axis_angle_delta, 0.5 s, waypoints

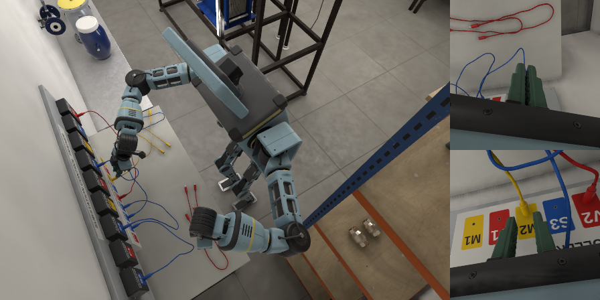R 633 -112 974, 54 0 -84, 0 100 0, 24. L 428 381 1139, 6 -3 -100, 42 91 0, 3. Base. Camera 452 580 2128, -24 -41 -88, -86 51 -1

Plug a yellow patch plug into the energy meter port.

right position: -7.6 -1.8 16.7; rotation: -0.02 0.23 -0.97 1.8
left position: 0.0 0.0 0.0; gripper: 0.7
